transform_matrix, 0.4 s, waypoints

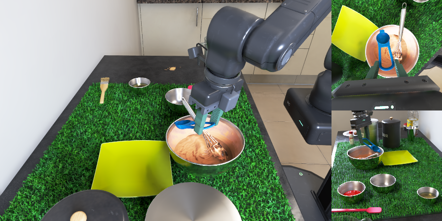R 531 307 159, 12 -11 -99, -74 -68 -2, 43. Camera 588 759 509, 7 -82 -57, -100 -7 -2
matrix: 0.664 -0.738 0.125 0.531 -0.729 -0.675 -0.113 0.307 0.168 -0.016 -0.986 0.159; gripper: 0.043

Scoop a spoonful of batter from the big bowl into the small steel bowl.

matrix: 0.502 -0.865 -0.003 0.514 -0.865 -0.502 0.013 0.332 -0.013 -0.004 -1.000 0.122; gripper: 0.038
